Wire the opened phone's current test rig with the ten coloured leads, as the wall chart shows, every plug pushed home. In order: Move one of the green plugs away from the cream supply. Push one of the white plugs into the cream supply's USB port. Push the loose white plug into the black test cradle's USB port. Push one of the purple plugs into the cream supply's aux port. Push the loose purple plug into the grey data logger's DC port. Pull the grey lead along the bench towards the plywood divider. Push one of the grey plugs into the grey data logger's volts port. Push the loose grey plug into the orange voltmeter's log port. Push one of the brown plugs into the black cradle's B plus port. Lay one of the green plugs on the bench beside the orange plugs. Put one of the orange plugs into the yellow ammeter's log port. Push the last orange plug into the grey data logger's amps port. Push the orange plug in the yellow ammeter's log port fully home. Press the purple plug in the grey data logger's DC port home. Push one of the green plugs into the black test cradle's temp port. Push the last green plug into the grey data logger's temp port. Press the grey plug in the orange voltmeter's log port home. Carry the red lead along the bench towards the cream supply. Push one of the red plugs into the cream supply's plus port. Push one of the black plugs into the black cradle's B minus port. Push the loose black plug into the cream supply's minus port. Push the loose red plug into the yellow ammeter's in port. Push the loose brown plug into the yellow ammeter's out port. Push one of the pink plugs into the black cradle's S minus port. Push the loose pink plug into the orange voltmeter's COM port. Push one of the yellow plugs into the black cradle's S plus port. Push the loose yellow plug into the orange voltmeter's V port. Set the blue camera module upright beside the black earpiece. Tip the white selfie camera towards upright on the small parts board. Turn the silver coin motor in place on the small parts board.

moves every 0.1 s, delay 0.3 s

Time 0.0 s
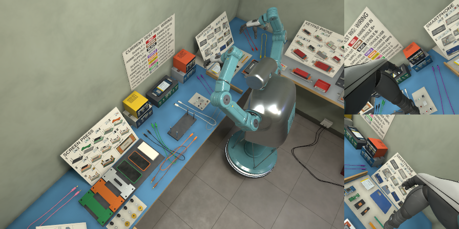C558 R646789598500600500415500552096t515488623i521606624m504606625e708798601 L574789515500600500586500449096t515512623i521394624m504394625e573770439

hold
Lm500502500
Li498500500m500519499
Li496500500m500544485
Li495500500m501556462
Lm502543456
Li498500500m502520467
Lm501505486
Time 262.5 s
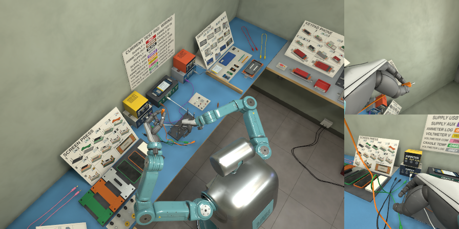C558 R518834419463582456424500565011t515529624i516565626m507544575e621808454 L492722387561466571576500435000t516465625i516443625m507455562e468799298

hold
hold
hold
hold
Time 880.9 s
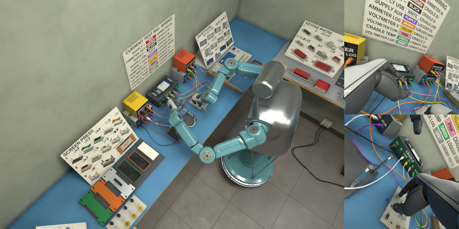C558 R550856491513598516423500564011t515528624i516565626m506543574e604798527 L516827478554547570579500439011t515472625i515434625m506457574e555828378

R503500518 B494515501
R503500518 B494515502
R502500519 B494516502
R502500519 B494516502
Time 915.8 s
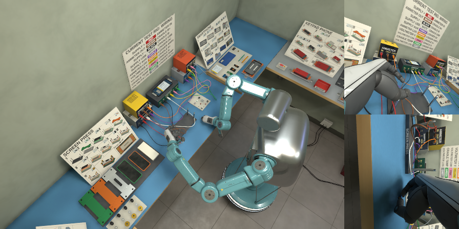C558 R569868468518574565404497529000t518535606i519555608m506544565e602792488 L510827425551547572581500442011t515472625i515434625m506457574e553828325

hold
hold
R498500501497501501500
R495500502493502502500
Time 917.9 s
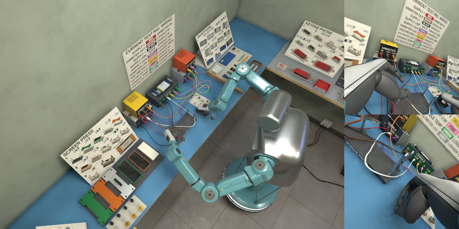C558 R556868477494600498419496558000t517535606i519555608m507544567e625799517 L510827425551547572581500442011t515472625i515434625m506457574e553828325

R494501510492504506500
R494501510495502505500
R494500509497501503500
R495500508
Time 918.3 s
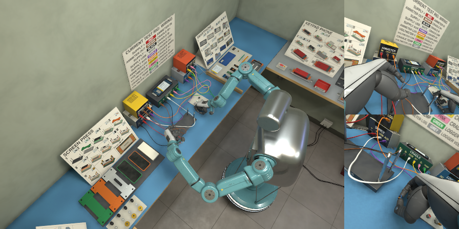C558 R553868481483597485423497564000t517535606i519555608m507544567e631802522 L510827425551547572581500442011t515472625i515434625m506457574e553828325

R496500508
R497500507
R498500506
R499502504
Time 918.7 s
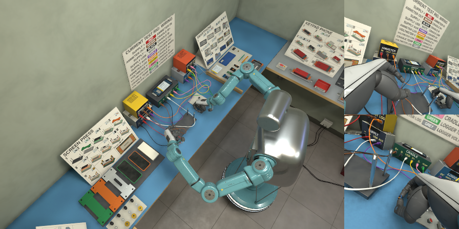C558 R550868484480596481424497565000t517535606i519555608m507544567e633803523 L510828425551547572581500442011t515472625i515434625m506457574e553828325

R499503501
R500503500
R500502500
hold
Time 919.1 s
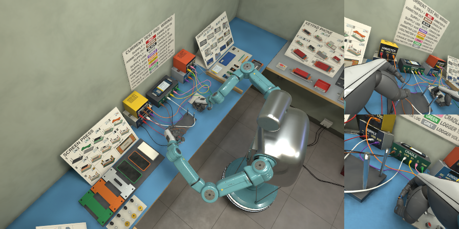C558 R550869487480596481424497565000t517535606i519555608m507544567e634803523 L510827425551547572581500442011t515472625i515434625m506457574e553828325

R500501500
hold
hold
R501500499495500504500
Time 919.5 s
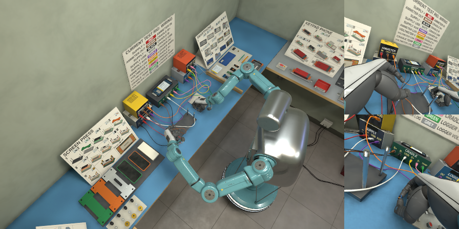C558 R550870487480596481424497565000t517535606i519555608m507544567e634804523 L510828425551547572581500442011t515472625i515434625m506457574e553828325

R501500498491500507500e513505507
R501501499492500507500
R500501499495500504500
R500501499498500502500
hold
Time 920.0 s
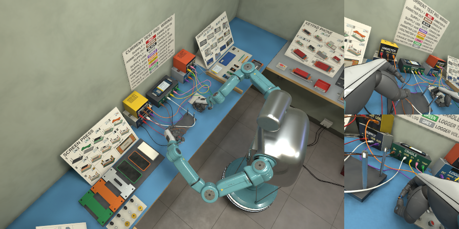C558 R550870486474593474425497566000t517535606i519555608m507544567e637805525 L510828425551547572581500442011t515472625i515434625m506457574e553828325

hold
hold
hold
R500501500
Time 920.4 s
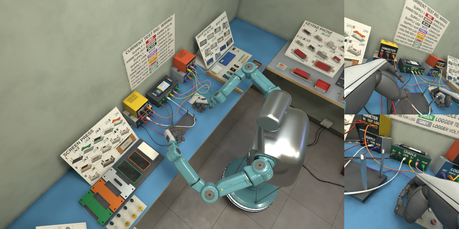C558 R550870485471591472425497566000t517535606i519555608m507544567e638806525 L510827425551547572581500442011t515472625i515434625m506457574e553828325

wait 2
Ri500499500
Rt500501500
Rt500499500i500501500
Rt500498500
Rt500497500i500502499
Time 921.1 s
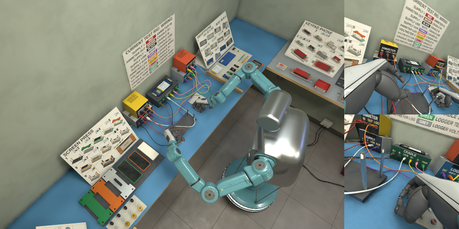C558 R550870485471591472425497566000t517535606i519556608m507544567e638806525 L510827425551547572581500442011t515472625i515434625m506457574e553828325

Rt500497500i500502499
Rt500494501i499506500m500500501
Rt500494501i499506500m500500502
Rt500494501
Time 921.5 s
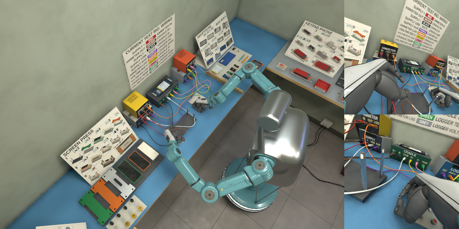C558 R550870485471591472425497566003t517533606i519558608m507544567e638806525 L510828425551547572581500442011t515472625i515434625m506457574e553828325

Rm500499505
hold
Rm500500504
hold
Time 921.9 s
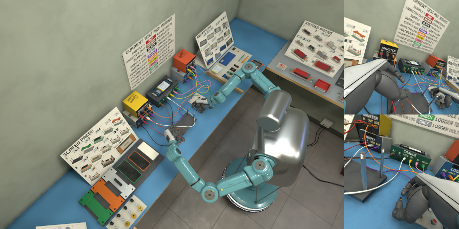C558 R549870485471591472425497566011t518527606i518564608m507544570e638806525 L510827425551547572581500442011t515472625i515434625m506457574e553828325

Rt499499501
Rt499500501
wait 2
R499495500
R499487500t499500500
R499477500501501499500t500502500
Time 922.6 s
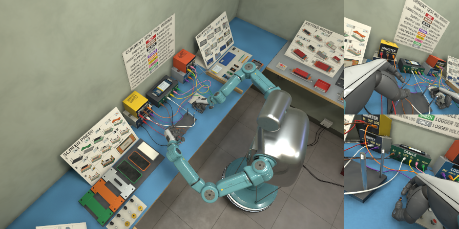C558 R550870485471591471425497566011t517528607i518564608m507544574e638806525 L510828425551547572581500442011t515472625i515434625m506457574e553828325

R501470502502503497500t500503499
R502464504504505494500
R503462506505506493500
R504469505504505493500e497475496
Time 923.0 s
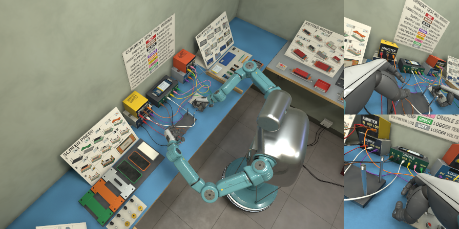C558 R550862486472592473426497567010t517529607i518564608m507544574e638801525 L510827425551547572581500442011t515472625i515434625m506457574e553828325

R503478504503503495500
R501489502
R500496501
R500499500500500499500
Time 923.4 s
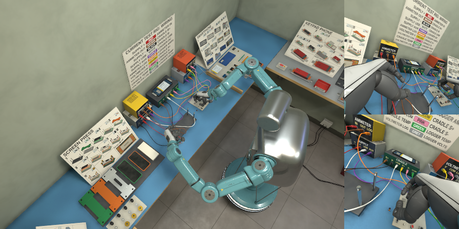C558 R551849488479596480431500572009t517530606i518564608m507544574e637792524 L510827425551547572581500442011t515472625i515434625m506457574e553828325

R500500500
hold
hold
hold
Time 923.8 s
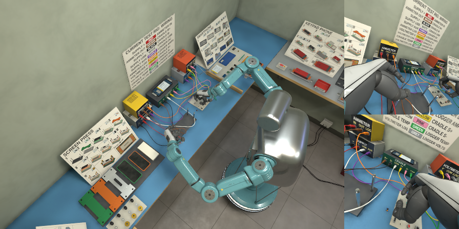C558 R551848488480596481431500572009t517530606i518564608m507544574e637791523 L510828425551547572581500442011t515472625i515434625m506457574e553828326

R504497507500505500500
R508494514500510500500
R511491519499514500500
R513490522499517499500
R514489524499518499500
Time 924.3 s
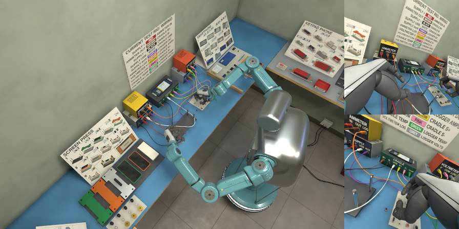C558 R553847491479596482436500577009t517530606i518564608m507544574e638791524 L510828425551547572581500442011t515472625i515434625m506457574e553828325

R514489525499519499500
R514489524498519499500
R514489524498518499500
R513489524499518499500
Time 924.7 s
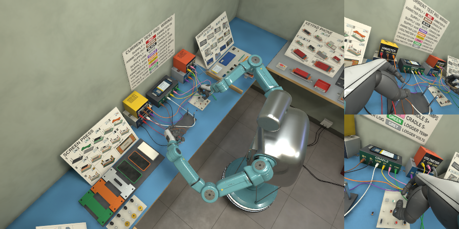C558 R559842503475596486461503592009t517530606i518564608m507544574e642789526 L510827425551547572581500442011t515472625i515434625m506457574e553828325

R513489525499518500500
R514491525499518500500e507494501
R515492525499518499500
R514494525499519499500
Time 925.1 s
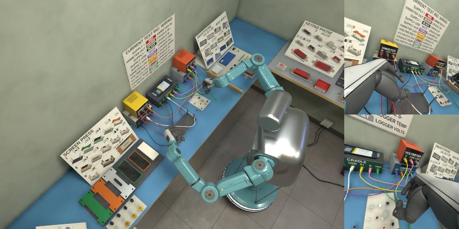C558 R564837512473596490483505598009t517530606i518564608m507544574e646788527 L510828425551547572581500442011t515472625i515434625m506457574e553828325

R514495525498519500500
R514497526498518501500
R515498527499518501500
R515500527499518501500
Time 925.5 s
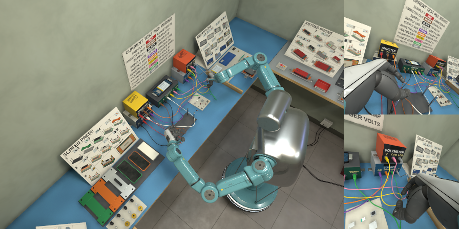C558 R570835523471596496511508599009t517530606i518564608m507544574e649787528 L510828425551547572581500442011t515472625i515434625m506457574e553828325

R515502527498518501500
R515503527498518501500
R515503527498518501500
R515504528498518501500
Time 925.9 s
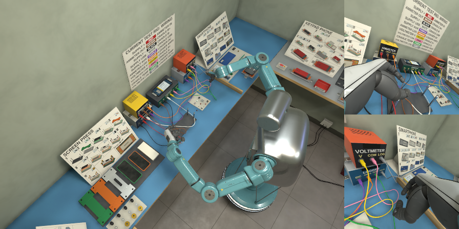C558 R577834534469595501536511593009t517530606i518564608m507544574e653788529 L510828425551547572581500442011t515472625i515434625m506457574e553828325

R515504528499518501500
R515504528499518501500
R515503528498518501500e504501501
R515503527498518502500e503500501
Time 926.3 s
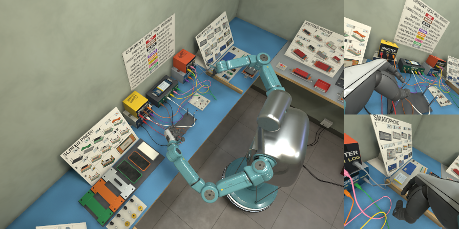C558 R583836546468595507559514580009t517530606i518564608m507544574e655790530 L510827425551547572581500442011t515472625i515434625m506457574e553828325

R514503526499518502500e501499500
R512503523499516501500e500501500
R510502518499512501500
R505502510
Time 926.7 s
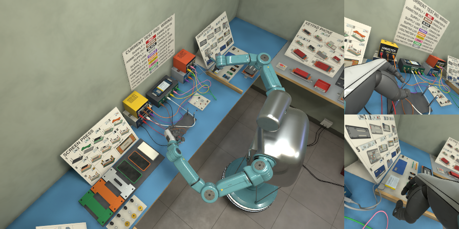C558 R590837558468594513577518561009t517530606i518564608m507544574e657790530 L510828425551547572581500442011t515472625i515434625m506457574e552828325

R501500504500502500500
hold
hold
R500499497501499500500t500496500i499503500 L501499499499499500500t501502500i500498500
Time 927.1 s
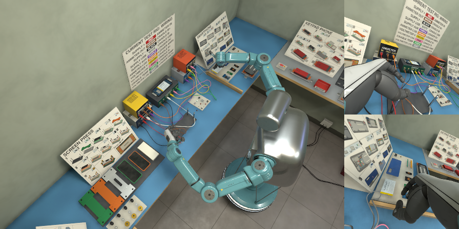C558 R592838563469594515583519552009t517530606i518564608m507544574e657791530 L510828425551547572581500442011t515472625i515434625m506457574e552828325

R501497493501497500500t500491502i499509500 L502498498498498501500t501508500i500492500
R504495487501494499500t498488502i498514500 L503496496497496501500t500513500i499487500
R506493482502491499500t498488502i498512501 L505494495495495502500i500489500
R508490476503488499500t499492501 L507492493494493502500i500493500
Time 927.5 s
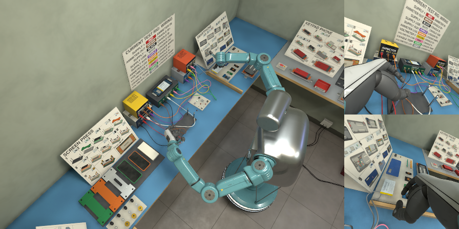C558 R593837562469594515583519553014t517527606i517567608m507544574e658791530 L511827424550548572582500443015t515474625i516432625m506457574e553827324

R509488471503486499500 L508490491493491503500
R510486467503484499500 L509489490491490503500
R510485464504482498500 L510489490490489503500t500501500
R511485462504481498500 L511488490490488504500
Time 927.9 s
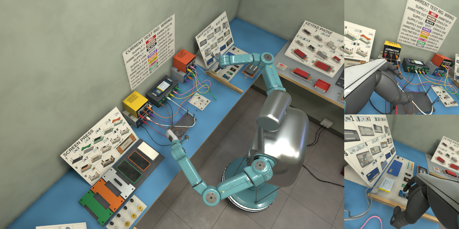C558 R596833552468594514573515567031t516515608i516579609m507544574e664790531 L513824421541556572587498452031t515485625i515421625m506457574e553823318

R511484461504481498500 L511487489490488504500
R512484461504481498500 L511487489490489503500
R511485463503482498500 L510488490490489503500
R510486466503483498500e506492498 L509489491490489503500
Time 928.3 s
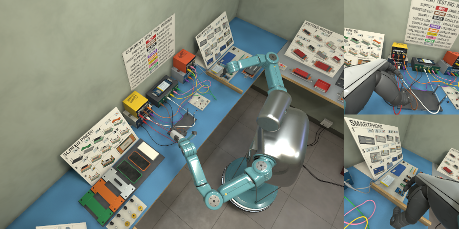C558 R600827536466593511553509585031t516515608i516579609m507544574e670789531 L517820417525568569595497468032t515486625i515421625m506457574e554815313

R509488469503484498500e505488497 L509490492491490503500
R507489473502487498500 L508492493493492503500
R506491478502489499500 L506493495494494502500
R504494485501493499500 L503495497496496501500
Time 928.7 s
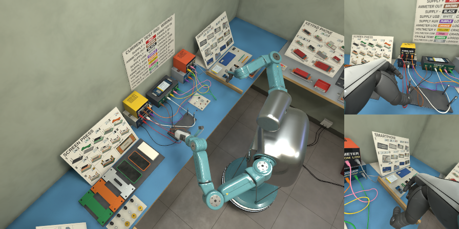C558 R604821521466594508530502595031t516515608i516579609m507544574e673786531 L520815412512578562599498484032t515486625i515421625m506457574e553810314

R502497491500496499500 L502497498497498501500
R501498496
R500499499500499500500
hold
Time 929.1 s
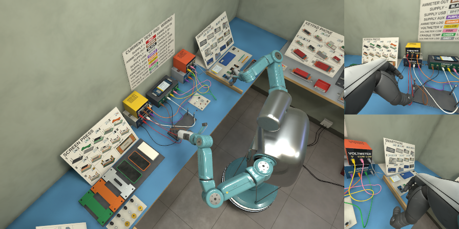C558 R606818514466594507519500598031t516515608i516579609m507544574e673784530 L521813410505582557600500490032t515486625i515421625m506457574e552807315

hold
Ri500501500
Rt514507503i500508503m499500507
Rt539526501i502530506m498510532
Rt552547490i504547500m497553551 L500500500500499500500
Rt541563474i507549489m498597529
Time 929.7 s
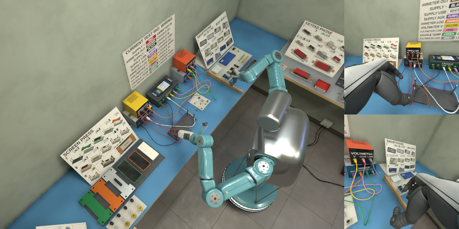C558 R606818514466594506518500598032t516515609i516579609m507544574e673784530 L522813410505582557600500490032t515486625i515421625m506457574e552807315

Rt510565465i508532487m500599496
Rt490548471i507515490
Rt486525483i505507493m501513491
Rt494503499i499493506m500494505
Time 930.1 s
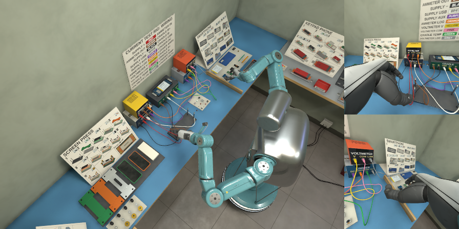C558 R606818514466594506518500598040t573566597i520631607m503612626e673784530 L521813410505582557600500491032t515486625i515421625m506457574e552807315

Rt495486510i492464523m499457520
Rt488471515i490430528m500414501
Rt475460510i495419516m502408466
Rt466458497i499444503m503438453
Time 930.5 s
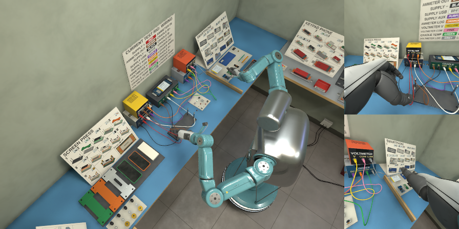C558 R606818514466594506518500598024t562600575i525637604m504643612e673784530 L522813410505582557600500491032t515486625i515421625m506457574e552807315

Rt474469493i501474497m502479466
Ri500491498
Ri500497499m500499494
R499501500500499500500t498498499m500500495
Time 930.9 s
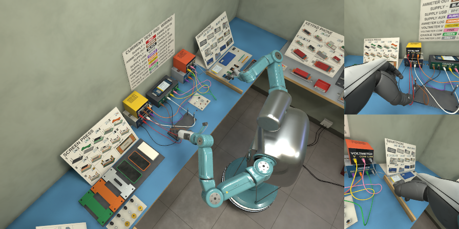C558 R606818514466594506518500598000t533557586i517554626m506545584e673784530 L522813410505582557600500491032t515486625i515421625m506457574e552807315

R495503498501495499500t497498499
R490507496502490498500i500499500
R485509495504486497500t498499499
R483511494504484496500
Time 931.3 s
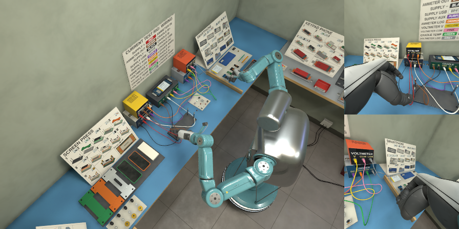C558 R606818514466594506517500599000t523545581i517548625m506543575e673784530 L522813410505582557600500491032t515486625i515421625m506457574e552807315

R482511494504483496500e494499500
R481511494504482496500e495499500
R481511494504482497500
R482511494504483497500
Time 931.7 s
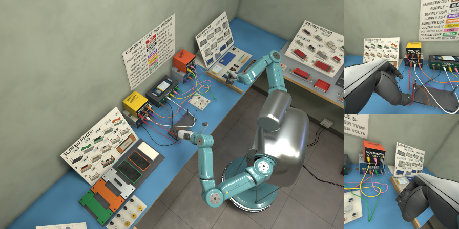C558 R600822511471595504496494600000t521544581i517547624m506543575e670785530 L521813410505582557600500491032t515486625i515421625m506457574e552807315

R482511494504483496500
R482511493504482496500
R481512493504482497500
R482512494504482497500
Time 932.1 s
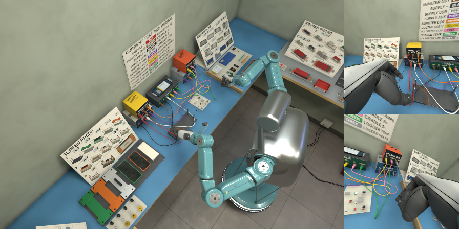C558 R591828509476597503467489594000t521544580i517547624m506543575e667785530 L522813410505582557600500491032t515486625i515421625m506457574e552807315

R482511494504483497500
R482511494504483496500
R481511494504483496500
R481512493504482497500e493499499
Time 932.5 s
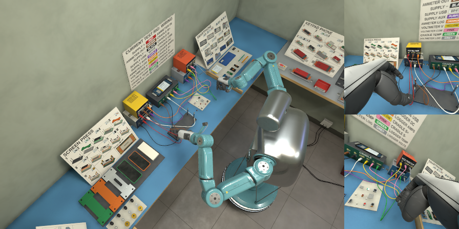C558 R584832506480598504446486583000t521544580i517547624m506543575e664787530 L522813410505582557600500491032t515486625i515421625m506457574e552807315

R482513494504482498500
R482515494504482498500
R482519495503483498500
R482521496502484499500
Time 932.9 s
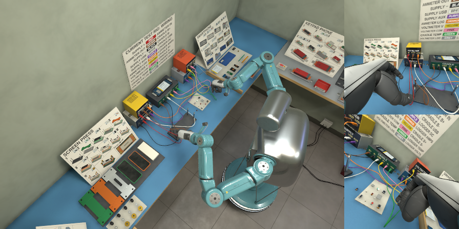C558 R576837504485599505426485566000t521544580i517547624m506543575e660787530 L521813410505582557600500491032t515486625i515421625m506457574e552807315

R485522496502486500500
R488522497501488501500
R490521498501489501500
R491521499500490501500
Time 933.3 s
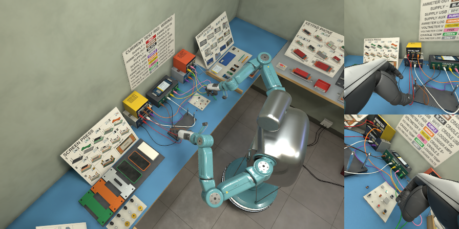C558 R569845502486599506412485545000t521544580i517547624m506543575e656790530 L521813410505582557600500491032t515486625i515421625m506457574e552807315

R492519499500492501500
R493515500500494502500
R496508500500496501500
R499503500
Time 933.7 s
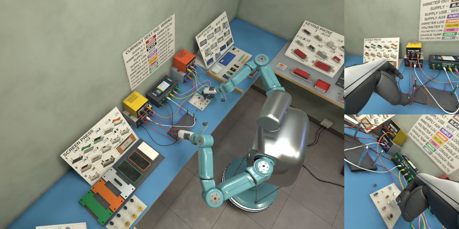C558 R564854501485599505406484531000t521544580i517547624m506543575e655794530 L522813410505582557600500491032t515486625i515421625m506457574e552807315

hold
hold
R499501500
R499503500
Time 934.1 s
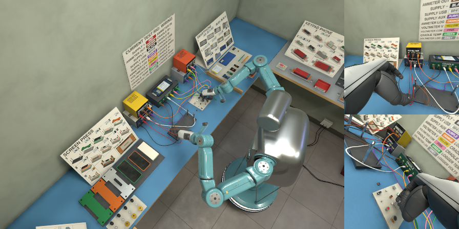C558 R563857501484599505405483526000t521544580i517547624m506543575e654796530 L522813410505582557600500491032t515486625i515421625m506457574e552807315

R498505500
R498507501
R498509501
R499508501
R499506501
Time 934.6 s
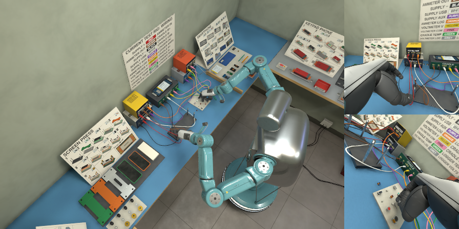C558 R562859501484599505405483526000t521544580i517547624m506543575e654796530 L522813410505582557600500491032t515486625i515421625m506457574e552807315

R499504500
R499502500
hold
hold
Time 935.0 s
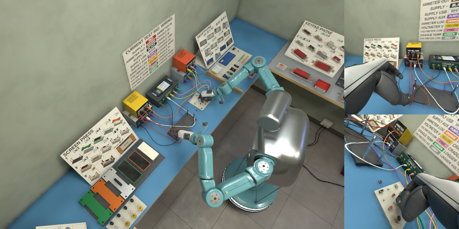C558 R562862501484599505405483526000t521544580i517547624m506543575e653798530 L522813410505582557600500491032t515486625i515421625m506457574e552807315

hold
R500501500
hold
R500502500
R500503500
hold
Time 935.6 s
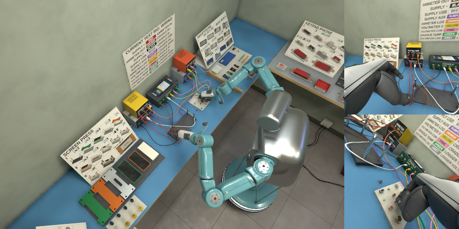C558 R562862501484599505405483526000t521544580i517547624m506543575e653798530 L522813410505582557600500491032t515486625i515421625m506457574e552807315

R500502500
hold
hold
hold
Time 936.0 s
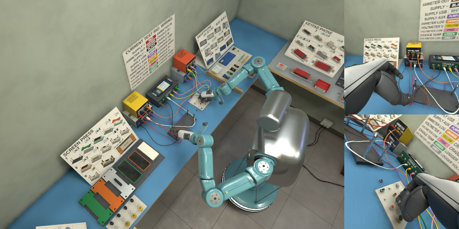C558 R562863501484599505405483526000t521544580i517547624m506543575e652798530 L522813410505582557600500491032t515486625i515421625m506457574e552807315

hold
hold
R500501500
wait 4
R500501500
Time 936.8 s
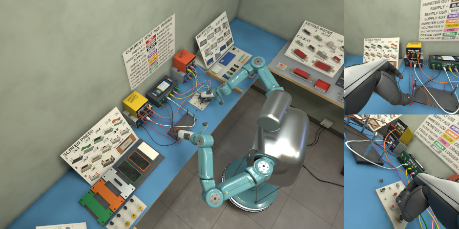C558 R562864501484599505405483526000t521544580i517547624m506543575e652799530 L522813410505582557600500491032t515486625i515421625m506457574e552807315

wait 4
R501501500i500501500
hold
R502501499i500502501
R502500498e500497500
R502500498e500497500
Re500499500
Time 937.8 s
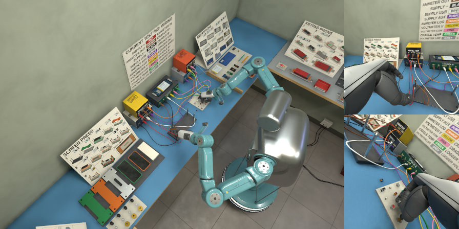C558 R562864501484599505405483526000t521544580i518547624m506543575e653799530 L521813410505582557600500491032t515486625i515421625m506457574e552807315

R502501499i499501500
R502501499
R502501499
Ri499502500
